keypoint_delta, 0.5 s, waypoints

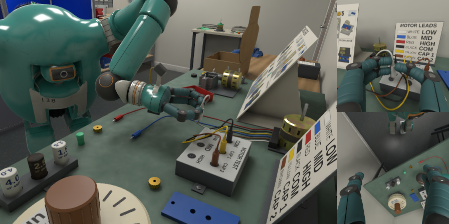R -359 5 576, 0 100 0, 84 0 53, 126, tips 0 -75 146, 12 74 147, -12 74 147. L 94 230 493, 97 11 -23, -24 5 -97, 4, tips 0 12 129, 12 -9 130, -12 -10 130. Base. Camera 338, 2 44 90, 100 -5 0

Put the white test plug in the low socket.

R500500500 L525528504497483490497481481t500486490i500510493m500513493
